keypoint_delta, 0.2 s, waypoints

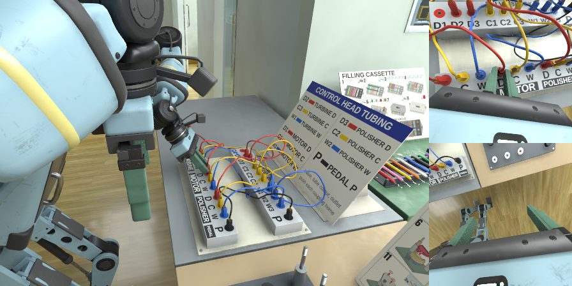R -95 213 298, 0 100 0, 22 0 -98, 110. L -26 461 710, 59 80 -6, -11 0 -99, 14. Base. Camera 525, 0 47 88, 100 -1 0

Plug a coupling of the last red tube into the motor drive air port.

R501500500 L500511501496505514493505486 B500500500
